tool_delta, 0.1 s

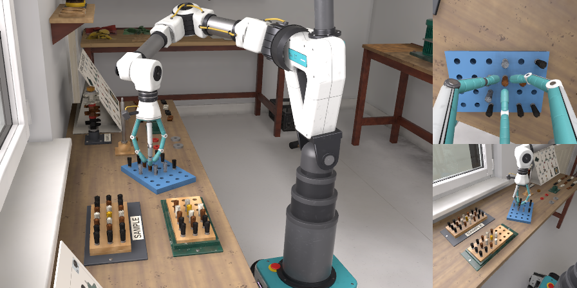R -200 642 1471, 0 100 0, -17 0 98, 21, tips 0 -18 200, 15 9 200, -15 8 199. Base. Camera 700, 1 37 93, 100 -2 0

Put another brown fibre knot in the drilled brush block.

R500501511500500500499t500500500i500500500m500499500 B500500500
